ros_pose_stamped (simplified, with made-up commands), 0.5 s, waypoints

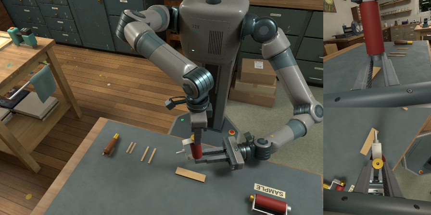R 644 105 217, -3 3 -100, -93 -37 2, 24. L 640 109 84, 46 -89 -1, -89 -46 0, 21. Camera 1150 227 915, -62 -31 -72, -37 93 -7
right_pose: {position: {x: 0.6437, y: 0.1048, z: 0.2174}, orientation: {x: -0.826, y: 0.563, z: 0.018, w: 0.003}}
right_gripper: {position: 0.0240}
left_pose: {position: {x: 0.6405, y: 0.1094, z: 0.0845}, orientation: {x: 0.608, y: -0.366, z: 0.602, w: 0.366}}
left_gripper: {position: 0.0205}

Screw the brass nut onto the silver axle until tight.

right_pose: {position: {x: 0.6379, y: 0.1177, z: 0.2194}, orientation: {x: -0.832, y: 0.555, z: 0.010, w: 0.003}}
right_gripper: {position: 0.0390}
left_pose: {position: {x: 0.6400, y: 0.1105, z: 0.0850}, orientation: {x: 0.608, y: -0.362, z: 0.605, w: 0.365}}
left_gripper: {position: 0.0000}
